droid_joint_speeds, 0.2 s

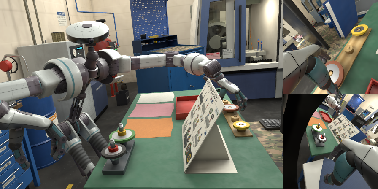R joints -9 94 52 80 127 -92 -74, 583 -655 226, 0 -1 -100, 32 95 -1, 58, tips 21 18 154, 30 97 155, 6 97 155. L joints 115 61 -88 96 65 -57 38, 839 371 47, 0 1 -100, -100 6 0, 115, tips 21 10 153, 30 -125 155, 6 -126 155. Torso joints 381. Base. Camera 1184 -946 546, -57 77 -28, 82 57 -11

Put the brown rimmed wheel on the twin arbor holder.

[0.00, 0.00, 0.00, 0.00, 0.00, 0.00, 0.00, 0.51, 0.000, 0.000, 0.000, 0.000, 0.000, 0.000, 0.000, 0.000, 0.000, 0.00, 0.00, 0.00, 0.00, 0.00, 0.00, 0.00, 0.10, 0.000, -0.025, -0.001, 0.000, 0.027, -0.001, 0.000, 0.029, 0.000, 0.000, 0.000, 0.000, 0.00]
